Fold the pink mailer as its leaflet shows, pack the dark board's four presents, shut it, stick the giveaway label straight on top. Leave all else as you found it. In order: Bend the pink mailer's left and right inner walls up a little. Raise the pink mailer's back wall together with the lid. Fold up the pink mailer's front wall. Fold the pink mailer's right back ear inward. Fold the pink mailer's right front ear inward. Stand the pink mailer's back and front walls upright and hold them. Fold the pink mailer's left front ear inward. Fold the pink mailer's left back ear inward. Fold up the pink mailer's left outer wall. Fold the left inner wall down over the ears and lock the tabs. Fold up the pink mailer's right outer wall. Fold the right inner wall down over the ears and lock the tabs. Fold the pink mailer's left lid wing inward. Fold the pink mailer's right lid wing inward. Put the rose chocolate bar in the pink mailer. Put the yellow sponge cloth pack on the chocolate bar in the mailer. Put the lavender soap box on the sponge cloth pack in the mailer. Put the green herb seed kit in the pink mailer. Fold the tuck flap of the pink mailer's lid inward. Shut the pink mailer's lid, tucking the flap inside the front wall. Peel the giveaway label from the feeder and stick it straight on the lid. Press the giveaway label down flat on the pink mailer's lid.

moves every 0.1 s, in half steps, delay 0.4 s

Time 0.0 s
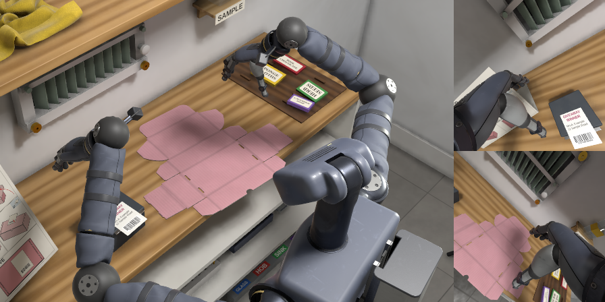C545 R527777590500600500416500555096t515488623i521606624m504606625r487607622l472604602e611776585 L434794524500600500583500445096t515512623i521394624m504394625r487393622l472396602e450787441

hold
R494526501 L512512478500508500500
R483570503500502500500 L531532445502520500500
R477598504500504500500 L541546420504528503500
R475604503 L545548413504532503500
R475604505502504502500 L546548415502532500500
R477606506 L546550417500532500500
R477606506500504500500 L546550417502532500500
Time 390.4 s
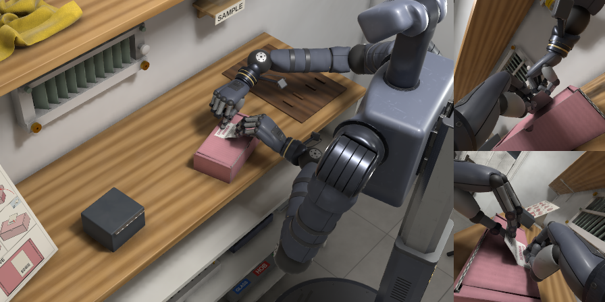C545 R514833611468585458449447432000t521544580i518546624m506544574r490540566l478538560e618803656 L528828603420546539537588470000t515459624i520447625m504448626r487451621l472450609e557833497

hold
hold
Ri499503501
Ri499503501
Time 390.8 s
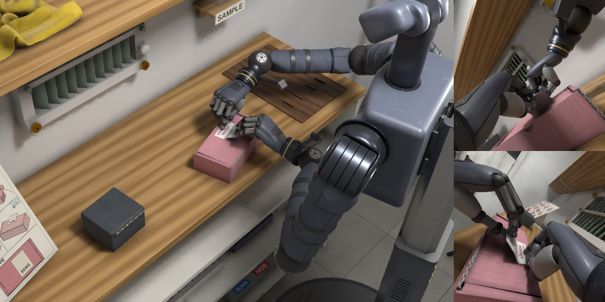C545 R515833611468585458449447432000t521544580i517548625m506544574r490540566l478538560e618804655 L528828603420546539537588470000t515459624i520447625m504448626r487451621l472450609e557833497

L496500501
Ri500501501
R496512497
Ri500499500 Lt499495498
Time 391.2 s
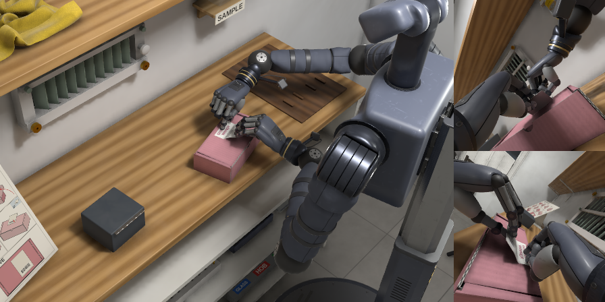C545 R515833611468585457449447432000t521544580i517549625m506544574r490540566l478538560e618804655 L528828603420546539537588470000t515459624i520447625m504448626r487451621l472450609e557833497

Ri500498499
Ri500498499 Lt499497499i500503499
L496500501t500499500i500501500m500501500
Ri500497499 L496498501t500501500i500499500m500499500r500499500l500499500
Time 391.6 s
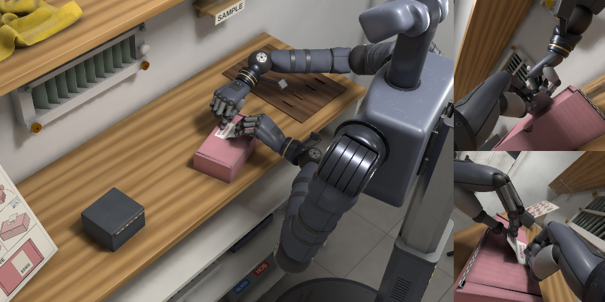C545 R515833611468585458449447432000t521544580i517549625m506544574r490540566l478538560e618804655 L528828603420546539537588470000t515459624i520447625m504448626r487451621l472450609e557833497

Ri501496499 L496496501t500502500i500498500m500497500r500497500l500497500
Ri501495499 L496496501t500504500i500496500m500496500r500496500l500496500
Ri500496499 L500498500t500504500i500496500m500495500r500495500l500495500
Ri500497499 L505500497t500504500i500499500m500497500r500497500l500497500
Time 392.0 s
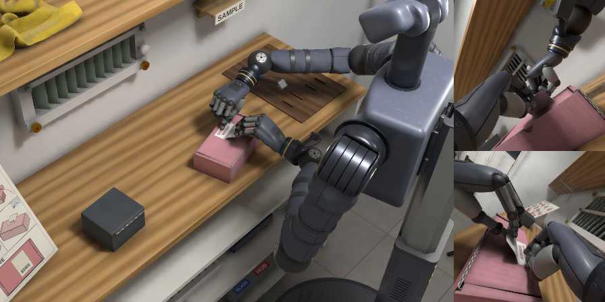C545 R515833611468585457449447432000t521544580i517549625m506544574r490540566l478538560e618804655 L528828603420546539537588470000t515459624i521446625m504448626r487451621l472450609e557833498

Ri500498499 L509500496
L509500496t499501500
L511500494t499499499
L513498494t498497499
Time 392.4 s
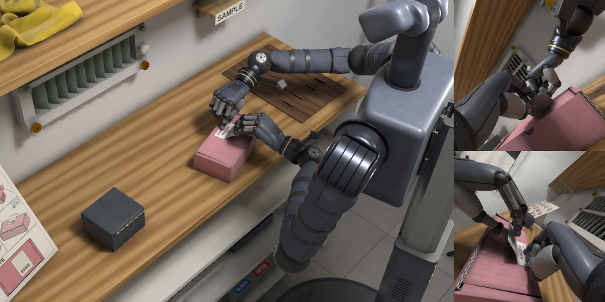C545 R514833611468585457449447432000t521544580i517548624m506544574r490540566l478538560e618804655 L528828603420546539537588470006t515464624i521442625m504443626r487447621l473445609e557833498

Ri500499499
Lt498495498
Lt498495498
Lt499495498
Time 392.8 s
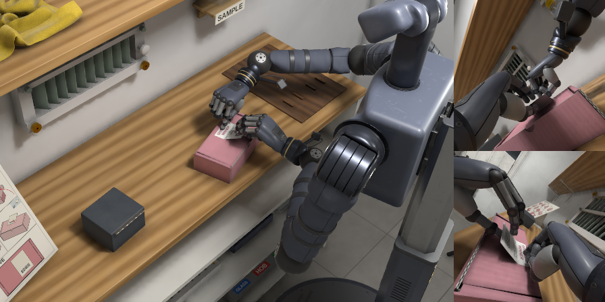C545 R514833611468585457449447432000t521544580i517547624m506544574r490540566l478538560e618804655 L529828602420547538537588470010t516468625i521443625m504442626r487446621l472445609e558834497

Lt499495499
Lt499495499
R500514502 Lt499500499i500495500m500495500r500491500l500493500
R500516502
